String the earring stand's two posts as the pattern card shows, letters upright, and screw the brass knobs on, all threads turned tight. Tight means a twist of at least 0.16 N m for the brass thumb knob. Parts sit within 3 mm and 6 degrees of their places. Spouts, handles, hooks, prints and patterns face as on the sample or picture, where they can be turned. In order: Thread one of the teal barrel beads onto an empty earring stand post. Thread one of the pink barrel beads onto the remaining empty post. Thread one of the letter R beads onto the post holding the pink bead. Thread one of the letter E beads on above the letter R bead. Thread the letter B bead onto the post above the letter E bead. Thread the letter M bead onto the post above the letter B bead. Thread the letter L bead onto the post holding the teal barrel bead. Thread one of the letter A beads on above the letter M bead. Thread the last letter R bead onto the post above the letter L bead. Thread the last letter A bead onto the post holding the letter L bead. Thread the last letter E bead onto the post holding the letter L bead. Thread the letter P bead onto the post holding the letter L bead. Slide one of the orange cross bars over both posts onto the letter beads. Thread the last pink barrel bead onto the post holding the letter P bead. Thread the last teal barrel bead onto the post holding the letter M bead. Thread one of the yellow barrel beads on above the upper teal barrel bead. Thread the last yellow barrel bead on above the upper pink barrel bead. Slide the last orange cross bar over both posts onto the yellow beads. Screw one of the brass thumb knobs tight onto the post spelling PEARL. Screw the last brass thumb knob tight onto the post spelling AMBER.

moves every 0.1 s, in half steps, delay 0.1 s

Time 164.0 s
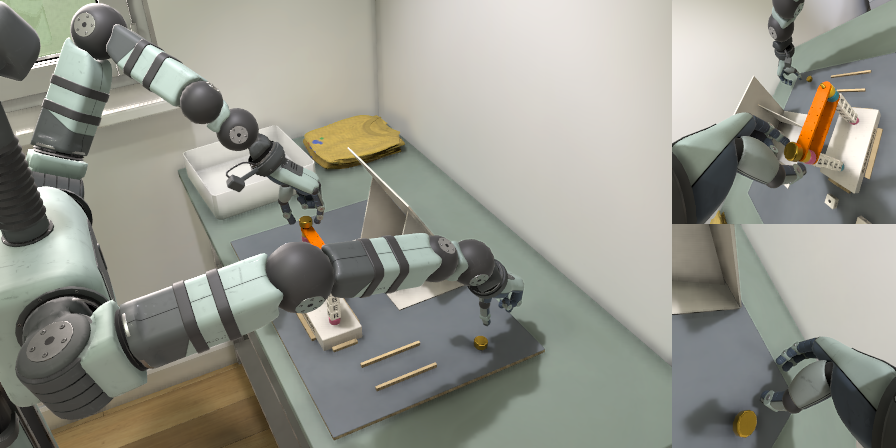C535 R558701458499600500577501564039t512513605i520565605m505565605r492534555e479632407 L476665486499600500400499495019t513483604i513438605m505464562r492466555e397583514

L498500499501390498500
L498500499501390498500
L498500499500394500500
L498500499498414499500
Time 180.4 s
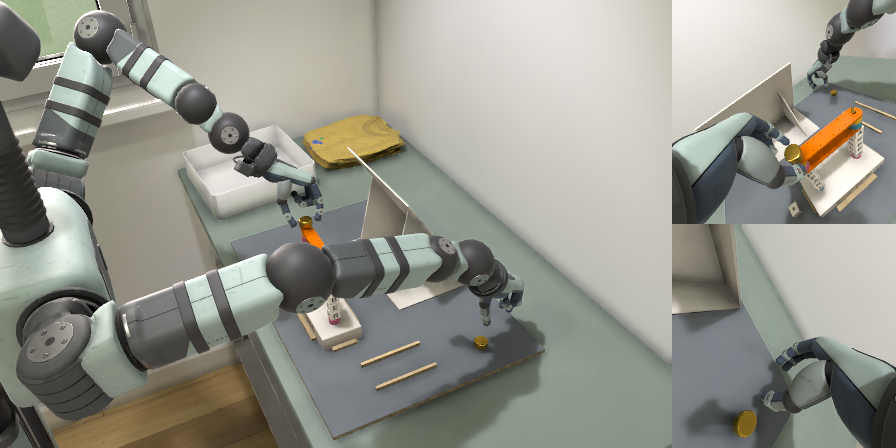C535 R558701458499600500577501564039t512513605i520565605m505565605r492534555e479632407 L476666486513592462405500468020t513483604i513438605m506464562r492467555e391592529

L494502501470484487500
L494502501471484486500
L496504502472484487500
L496504502471484486500
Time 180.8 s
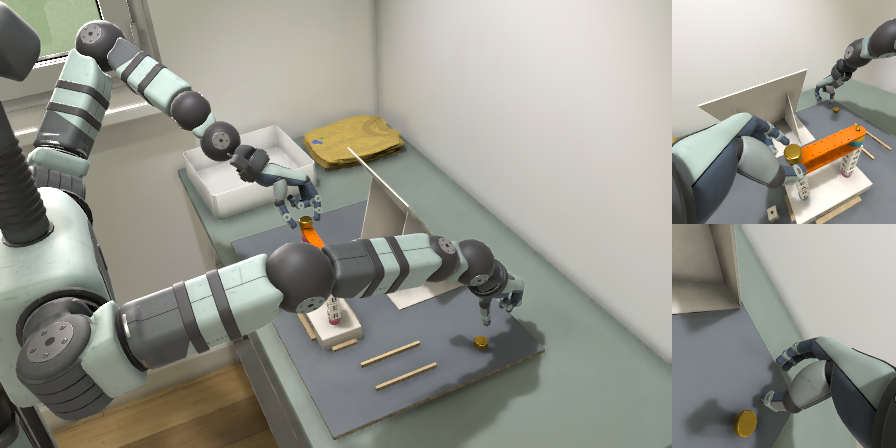C535 R558701458499600500577501564039t512513605i520565605m505565605r492534555e479632407 L475666487527579445410500456020t513483604i513438605m506464562r492467555e387598537

L496504499472484484500
L496504499473484482500
L496502499474484481500
L494504498474484481500
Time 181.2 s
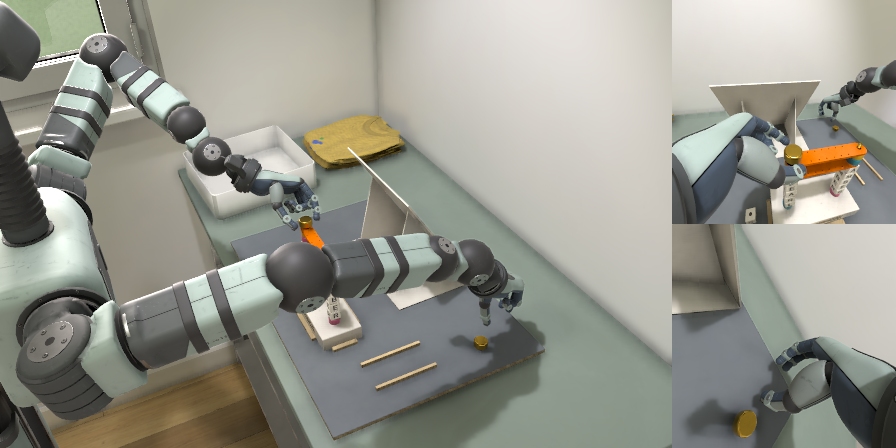C535 R558701458499600500577501564039t512513605i520565605m505565605r492534555e479632407 L475666487543562435416500445020t513483604i513438605m506464562r492467555e384607544

L494504498474484481500
L496504499474484481500
L497504498476484479500
L497502498478484479500
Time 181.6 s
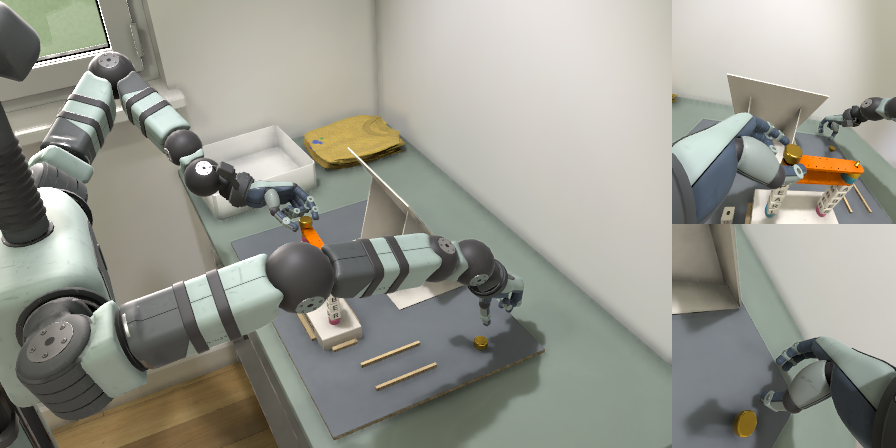C535 R558701458499600500577501564039t512513605i520565605m505565605r492534555e479632407 L475667487559541431424500435020t513483604i513438605m506464562r492467555e383619550

L495502496482486481500
L497502498484490485500
L497500500492494491500
hold
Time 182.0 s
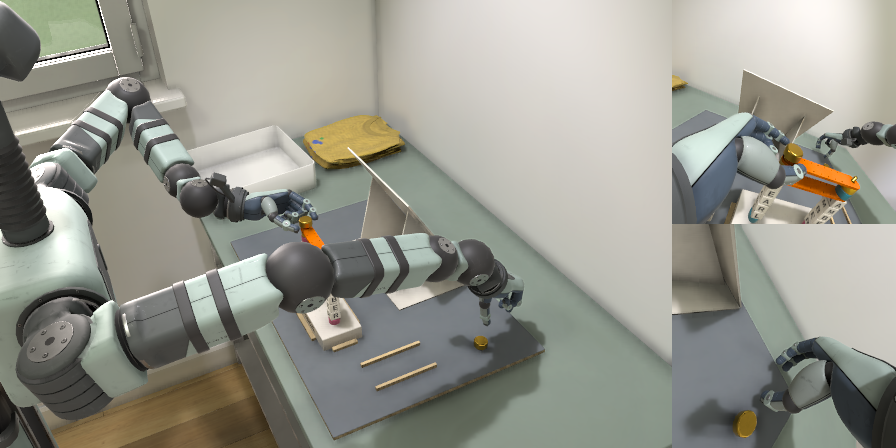C535 R558701458499600500577501564039t512513605i520565605m505565605r492534555e479632407 L475667487570523433431500428020t513483604i513438605m506464562r492467555e386633553

hold
L500498497498500499500
hold
hold
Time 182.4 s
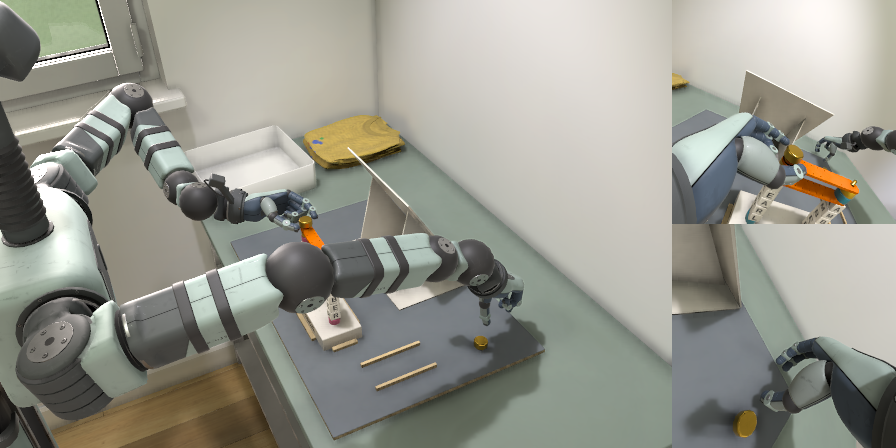C535 R557701458499600500577501564039t512513605i520565605m505565605r492534555e479632407 L475667487572521434432500427020t513483604i513438605m506464562r492467555e387635553

hold
L497500498
L498500496
L498500493
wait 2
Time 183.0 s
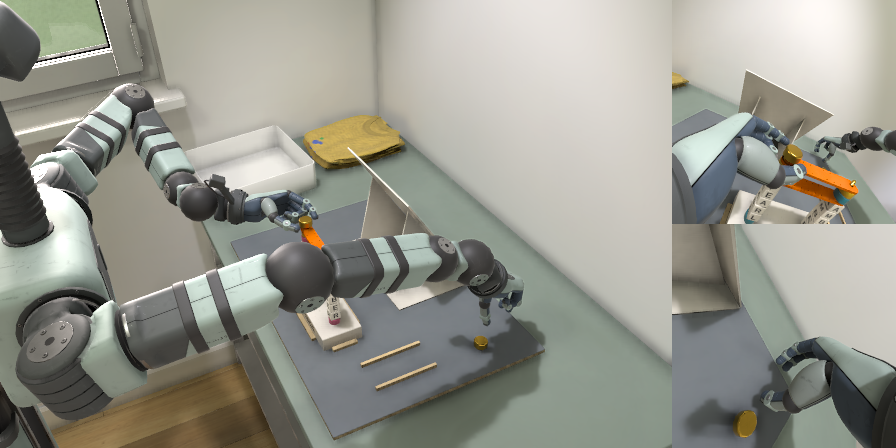C535 R558701458499600500577501564039t512513605i520565605m505565605r492534555e479632407 L475667486572521433432500427020t513483604i513438605m506464562r492467555e387635553

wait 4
L498500496
hold
L498500496
hold
hold
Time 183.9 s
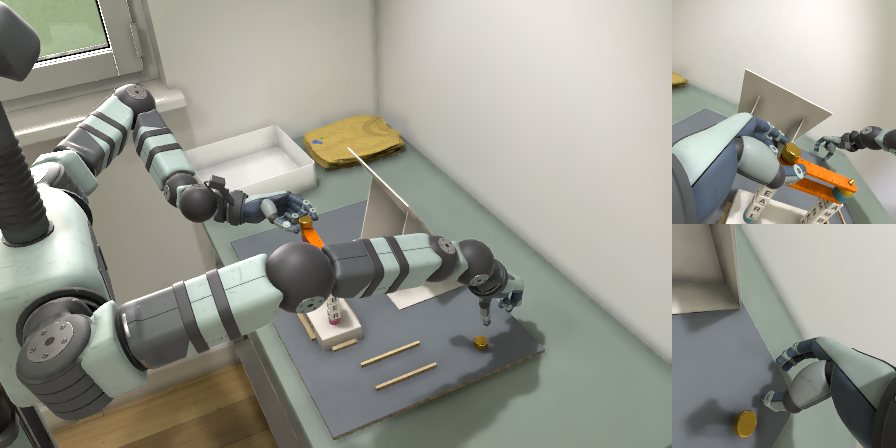C535 R558701458499600500577501564039t512513605i520565605m505565605r492534555e479632407 L475667486572521433432500427020t513483604i513438605m506464562r492467555e388636553

Lt500499500i500501500
Lt500496500i500505500
hold
Lt500496500i500505500
Li500505500
Lt500497501i499500500
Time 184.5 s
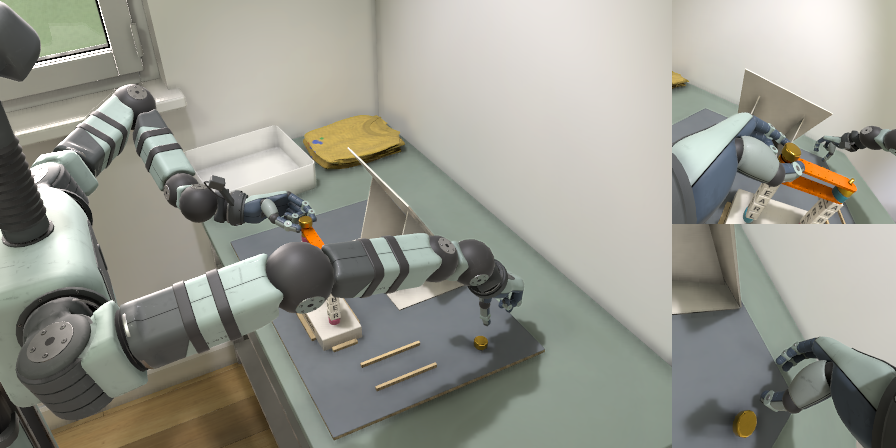C535 R558701458499600500577501564039t512513605i520565605m505565605r492534555e479632407 L475667486572521433432500427013t513479604i513442605m506464562r492467555e388636553

Li500499500
Lt500496500
Lt499495500
Lt500498500i500502500
Lt501484495i502517495m500500499r500500499
Lt504470486i505531487m500500497r500500498
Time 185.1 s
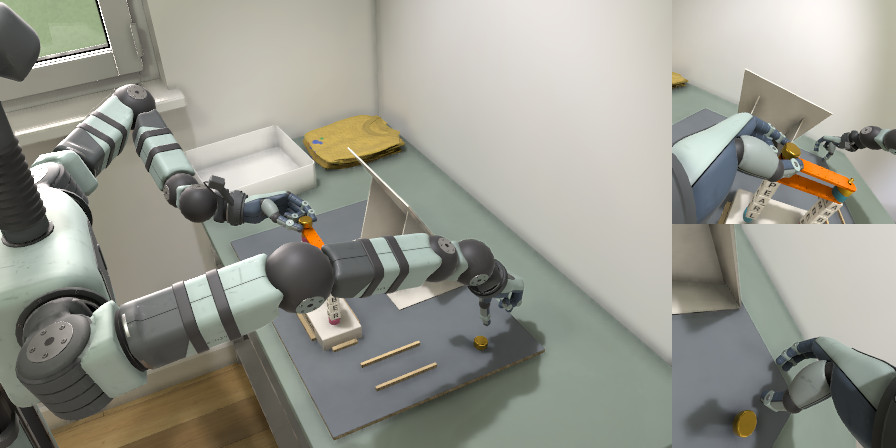C535 R558701458499600500577501564039t512513605i520565605m505565605r492534555e479632407 L475667486572521433432500427010t513476605i513442606m506464562r492467555e388636553

L498500499500502500500t506461477i508539478r500500497
L499498502500510500500m500500497
L499496504501520498500t505462477i508538477m500500497r500500498
L501496506500528500500r500500498
